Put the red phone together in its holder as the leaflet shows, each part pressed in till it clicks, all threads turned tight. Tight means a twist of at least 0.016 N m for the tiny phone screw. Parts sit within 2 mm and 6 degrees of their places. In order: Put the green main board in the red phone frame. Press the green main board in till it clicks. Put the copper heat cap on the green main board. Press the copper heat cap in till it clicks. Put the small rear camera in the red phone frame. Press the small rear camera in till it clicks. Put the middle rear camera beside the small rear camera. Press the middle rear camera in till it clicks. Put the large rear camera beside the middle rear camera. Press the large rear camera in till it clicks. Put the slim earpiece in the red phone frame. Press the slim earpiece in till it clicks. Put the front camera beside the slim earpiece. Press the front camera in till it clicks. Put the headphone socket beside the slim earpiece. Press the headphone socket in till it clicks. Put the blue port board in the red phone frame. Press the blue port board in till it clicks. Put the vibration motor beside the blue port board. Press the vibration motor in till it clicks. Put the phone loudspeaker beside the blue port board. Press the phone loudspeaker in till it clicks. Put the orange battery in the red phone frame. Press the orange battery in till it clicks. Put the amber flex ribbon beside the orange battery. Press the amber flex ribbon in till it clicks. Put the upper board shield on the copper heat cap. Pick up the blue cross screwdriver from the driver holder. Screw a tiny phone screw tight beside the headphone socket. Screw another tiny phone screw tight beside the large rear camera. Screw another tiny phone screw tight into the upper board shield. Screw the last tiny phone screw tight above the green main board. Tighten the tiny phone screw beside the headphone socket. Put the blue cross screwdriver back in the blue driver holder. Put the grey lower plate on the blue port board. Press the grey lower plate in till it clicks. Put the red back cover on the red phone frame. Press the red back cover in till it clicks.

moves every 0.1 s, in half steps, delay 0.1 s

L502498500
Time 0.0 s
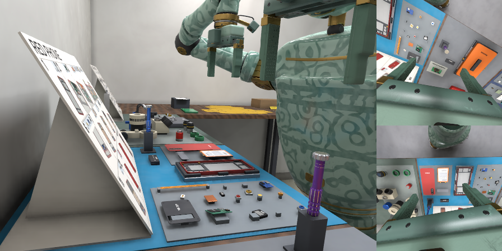C510 R524497441500600500547500412110e499466504 L536499330500600500547500412110e601461306

B500503499
R502498502 B499512498
R504498499 L502500500 B498523496
B497534494
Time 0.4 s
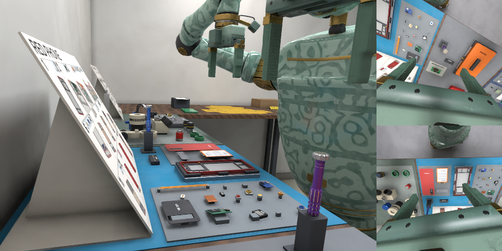C510 R526497440500600499546499411110e500466503 L537498328500600499547500412110e602461304

B496543493
B495551492
B495555491
B496557490
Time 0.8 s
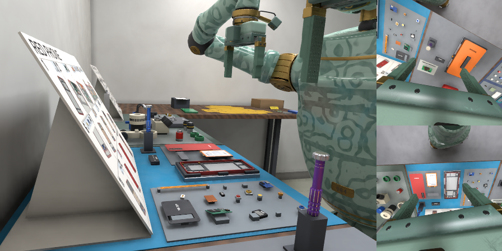C510 R537497425500600499544500410110e511466490 L545499314500600500545500411110e608461290

B496557490
B495554491
B496549492
B497541493
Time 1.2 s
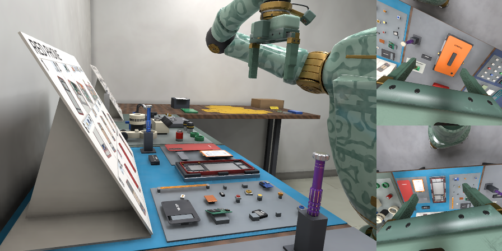C510 R549497407500600500542500409110e525466473 L554499295500600500542500409110e617461270

B497531495
B498520497
B499509498
hold
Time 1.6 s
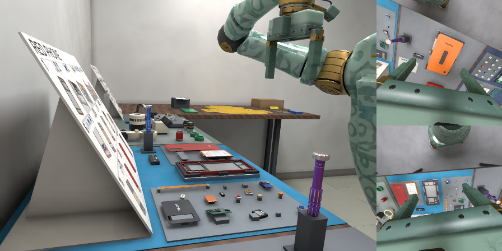C510 R555497398500600500541500409110e533466463 L559499286500600500541500409110e622461258

hold
hold
hold
hold
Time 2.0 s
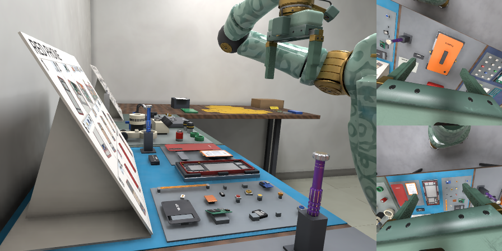C510 R555497398500600500540500409110e534466463 L559499287500600500541500409110e622461257

hold
R487518484502518498460
R470538462503540493460
R456556446502558488460
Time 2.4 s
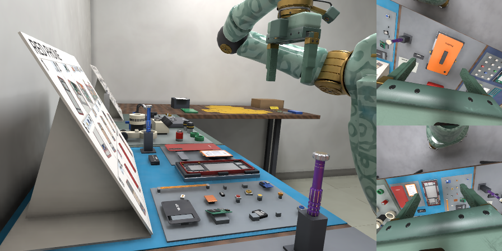C510 R553500396501600501532500405083e533467461 L559498287500600500541500409110e622461257

R448566435500568486472
R443572432500572486500
R443572430498574488500
R443572428496576488500
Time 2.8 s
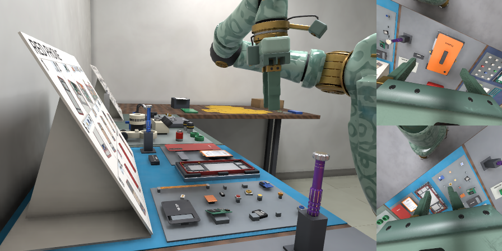C510 R541515382512599498482501402042e528478453 L559499287500600500541500409110e622461257

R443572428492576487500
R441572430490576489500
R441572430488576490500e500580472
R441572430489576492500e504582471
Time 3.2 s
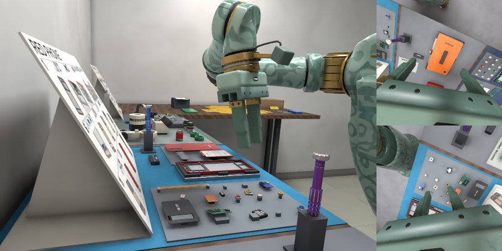C510 R528530367517598486432501426042e525492445 L558499287500600500541500409110e622461257

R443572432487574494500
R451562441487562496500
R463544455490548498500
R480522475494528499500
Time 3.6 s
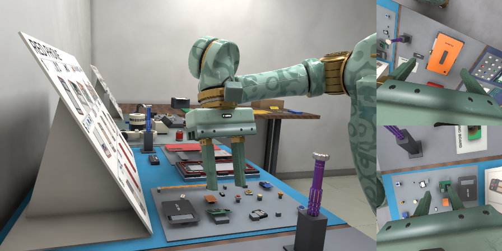C510 R517545354511595471406501467042e526507439 L558499287500600500541500409110e622461257

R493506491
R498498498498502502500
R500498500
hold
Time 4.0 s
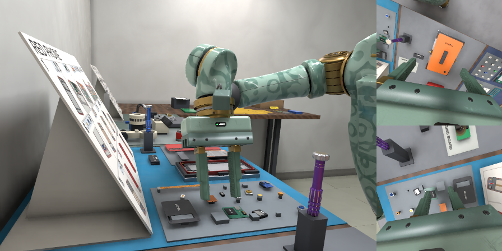C510 R515547352509594468403500475042e527510437 L558499287500600500541500409110e622461257

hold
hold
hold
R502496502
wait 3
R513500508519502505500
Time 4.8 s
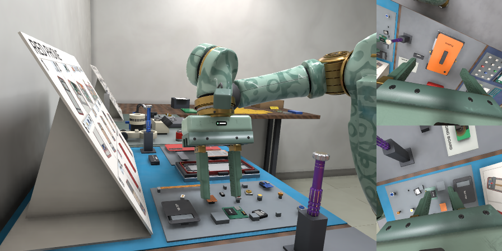C510 R515547352508594468403500475042e527510438 L559499287500600500541500409110e622461257

R525502519536504511500
R532502522544504512500
R530502522542504510500
R518500513525504506500
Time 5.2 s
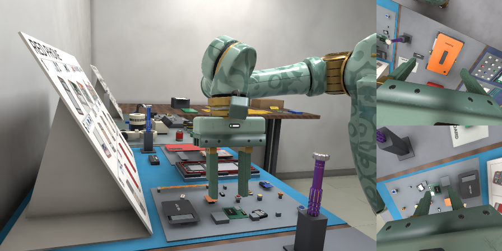C510 R520547355503599489403500477042e526503432 L559499287500600500541500409110e622461257

R507498505509502503500
hold
hold
hold
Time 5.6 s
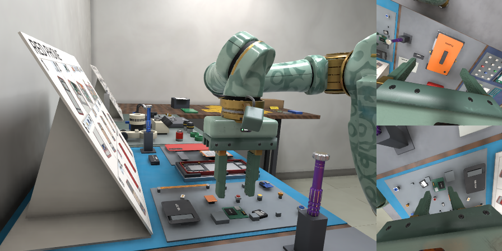C510 R522547357500600500402500478042e525499428 L558499287500600500541500409110e622461257

hold
hold
R502500500
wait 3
R500512500500498500500
R500526500502496500500
R500532502
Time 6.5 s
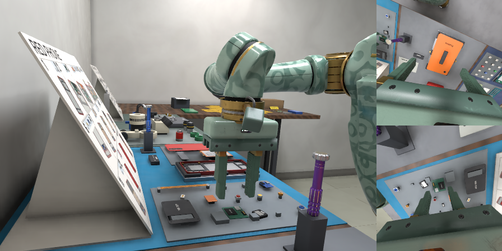C510 R522548356500600500403500478042e525500428 L559499287500600500541500409110e622461257

R500528502
R502518500
R502508500498500500497
hold
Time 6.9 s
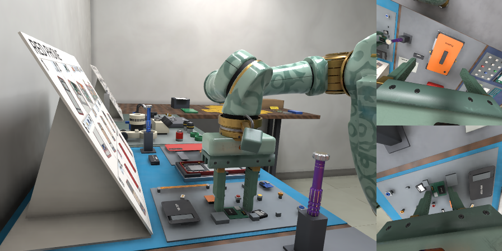C510 R522554357500600501403500477042e526503427 L558499287500600500541500409110e622461257

R502500500500500500497
hold
R502500500500498500497
hold
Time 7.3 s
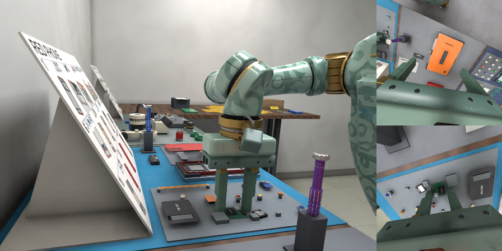C510 R522555357499600501403500477036e526503428 L558499287500600500541500409110e622461257

R500500502500500500497
hold
hold
hold
R502480500
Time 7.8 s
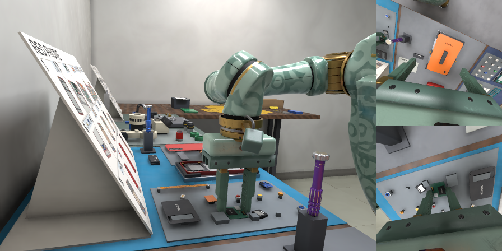C510 R522555357499600500403499476033e526503428 L559499287500600500541500409110e622461257

R501460504
R492458527e495480523
R482470555e496488551
R474478581500498500500e499490577
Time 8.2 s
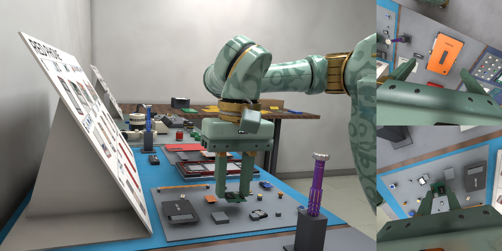C510 R521548360499600501403499476033e525500430 L559499286500600500541500409110e622461257

R470480597
R467488606500498500500
R465496606
R465504606502498498500
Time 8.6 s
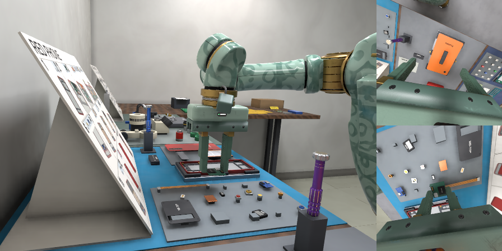C510 R514545382499600500403499475033e526498449 L559498287500600500541500409110e622461257

R467510604
R473514589502498500500
R480516568
R489510538
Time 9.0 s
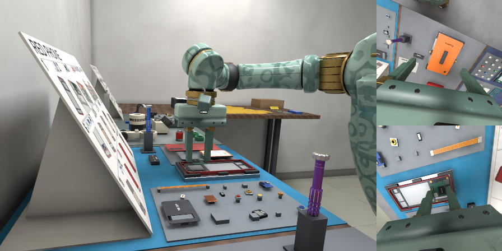C510 R508547402500600500404500474033e532496467 L559498287500600500541500409110e622461257

R496504513
hold
hold
R502506500
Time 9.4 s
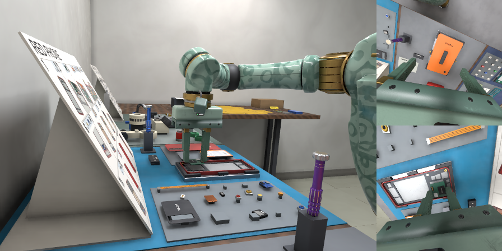C510 R507548405500600501404500474033e534497471 L559499287500600500541500409110e622461257

R504514499
R502514500
R500508500
R502504502
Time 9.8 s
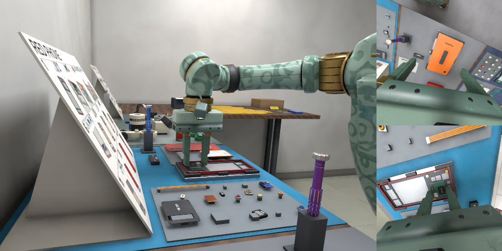C510 R507551405500600501404500474033e534498471 L558499287500600500541500409110e622461257

R502502502498500500504
hold
hold
hold
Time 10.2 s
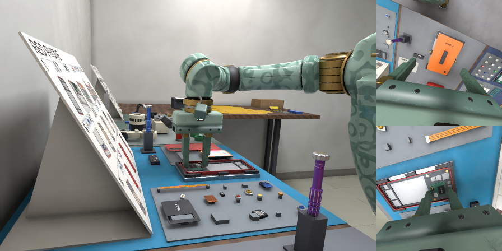C510 R507552405500600500404500474037e534498471 L558499287500600500541500409110e622461257

R502490500
R502482500
R503486493
R504496489500498500463
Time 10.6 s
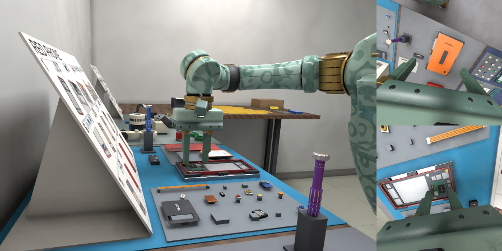C510 R507549405500600500404500474037e534497471 L559499287500600500541500409110e622461257

hold
R502498498
hold
R502502500
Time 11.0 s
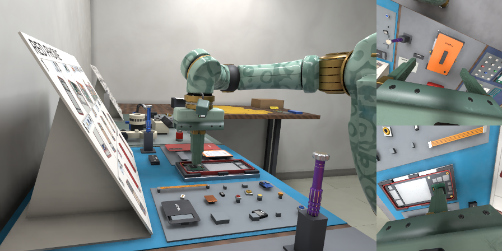C510 R508549404500600500404500473000e534497470 L558499287500600500541500409110e622461257

R502518500
R502532502
R502528502
hold
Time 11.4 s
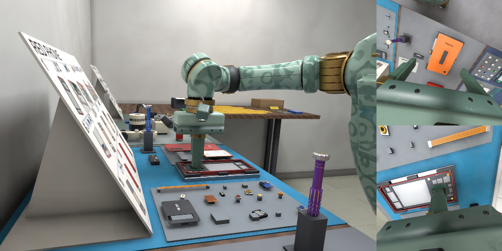C510 R508552404499600500404499473000e534498470 L559498287500600500541500409110e622461257

R502512502
R500502502
R500500502
hold
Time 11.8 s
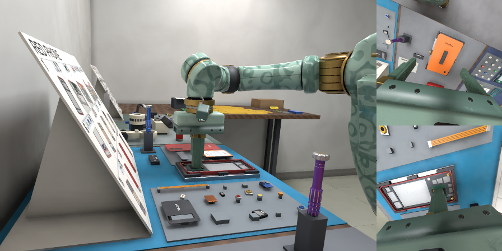C510 R508552404500600500404500473000e534498470 L558499286500600500541500409110e622462257

hold
hold
R500488500
R501478496500502500526
R506472473
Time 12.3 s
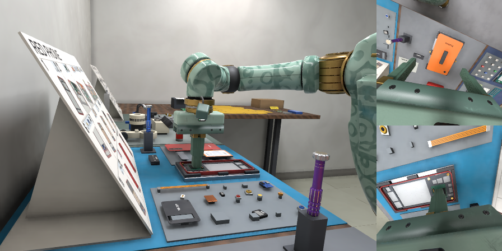C510 R508551404500600500404500473000e534498470 L558499287500600500541500409110e622461257

R510472442
R513478413
R517486394
R518498388e474510397
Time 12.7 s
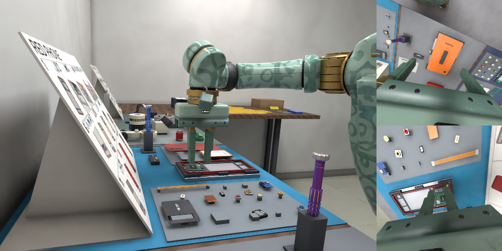C510 R509546392500600500404500474026e529496460 L559498287500600500541500409110e622461257

R518512390e482518395
R518524406
R513526427
R506516461
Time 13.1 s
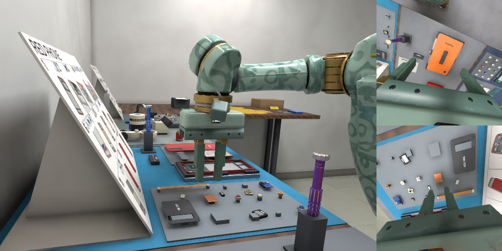C510 R512548369500600501404500474026e525499439 L558499286500600500541500409110e622461257

R502506488
hold
hold
hold
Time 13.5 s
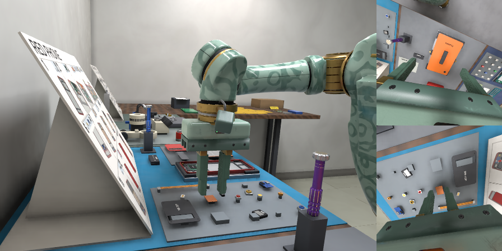C510 R513550364500600500404500474026e525500434 L558498287500600500541500409110e622461257

hold
hold
R500498502
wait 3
R500506500
R498510500
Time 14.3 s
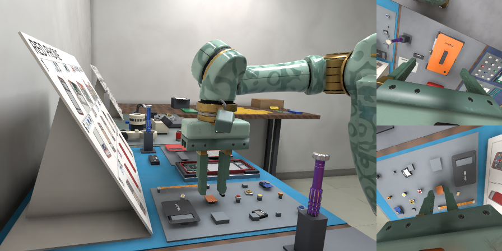C510 R513550364500600500404500474026e525500435 L559499287500600500541500409110e622461257

R498512500
R500510500
R502506502
R502502502502500500497
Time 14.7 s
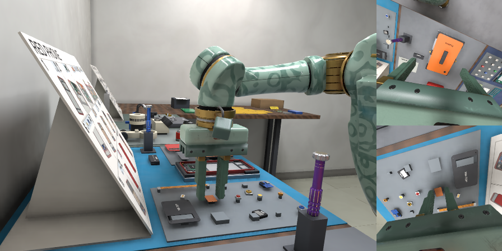C510 R512553364500600500404500474026e525501434 L558499287500600500541500409110e622461257

hold
R502500500
R500500500500500502497
hold
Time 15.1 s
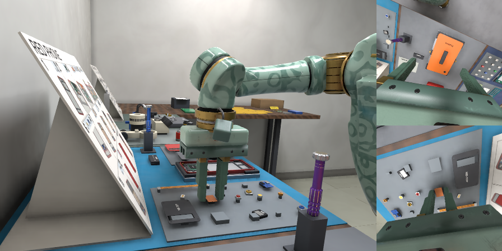C510 R512553364500600501404500474020e525501434 L558499287500600500541500409110e622461257

R502498500498500500497
hold
R500498502500500500497
hold
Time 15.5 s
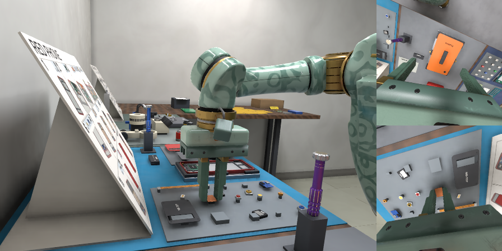C510 R512553364499600501404500474018e525501434 L558499287500600500541500409110e622461257

hold
R502500500
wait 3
R502484500
R501470506
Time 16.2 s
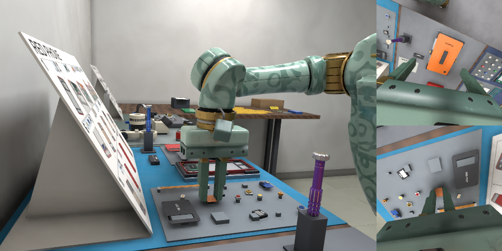C510 R512553364499600501404500474018e525501434 L558499287500600500541500409110e622461257

R496466529
R488472558
R483476588
R481482606
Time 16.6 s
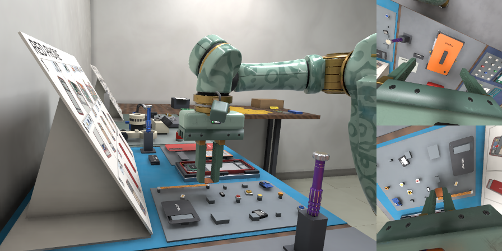C510 R511546373499600501404499474018e525498440 L558499287500600500541500409110e622461257

R481494614e521498602
R481506614e529504597
R482516598
R487518575
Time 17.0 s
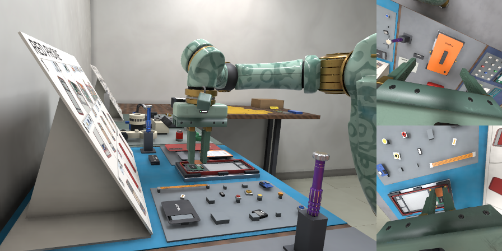C510 R507546397499600500403499474018e530497462 L558499287500600500541500409110e622462257

R494514541
hold
hold
R500498500
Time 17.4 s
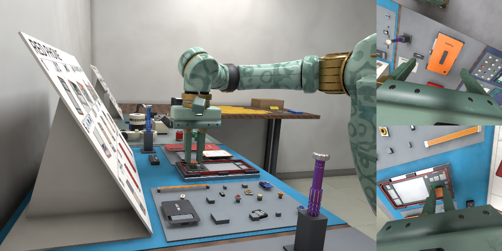C510 R506548404500600501404500474018e533497470 L558499287500600500541500409110e622461257

hold
R500506500500498500500
R500512498
R500512500
R500506500
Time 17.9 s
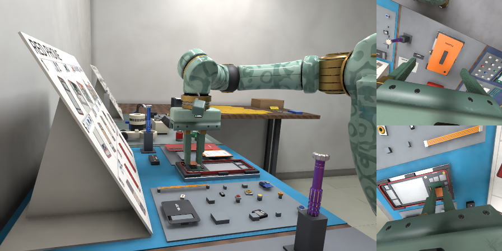C510 R505550404500600501404500473018e533498470 L558499287500600500541500409110e622461257

R502502500
R502502500500500500504
hold
hold
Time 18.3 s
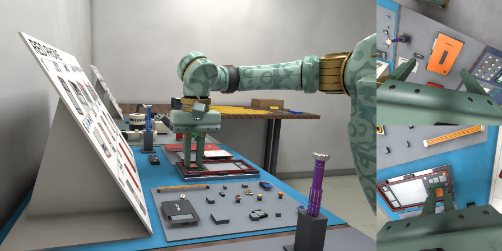C510 R506551404500600501404500473019e533498469 L559499287500600500541500409110e622461257

hold
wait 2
R500492502
R500486500
R502488500
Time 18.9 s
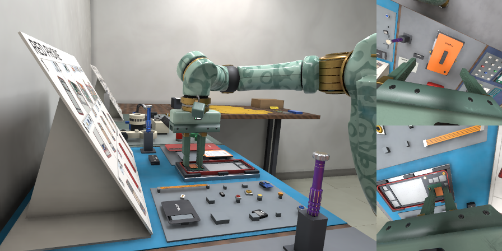C510 R505550404500600501404500473022e533498470 L558499287500600500541500409110e622461257

R502494500500500500478
hold
hold
hold
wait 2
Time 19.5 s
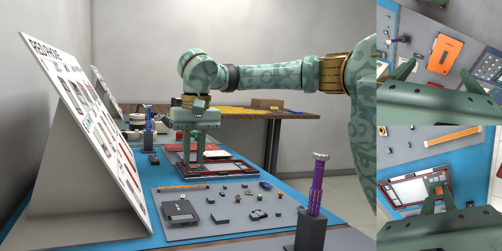C510 R505549404500600501404500473022e533497469 L559499287500600500541500409110e622461257

hold
hold
R502502500
R502518502
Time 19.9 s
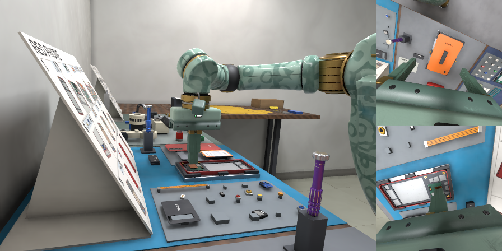C510 R505549404500600501404500473000e533497469 L558499287500600500541500409110e622461257

R504532501
R502528502
R502524502
R502514502
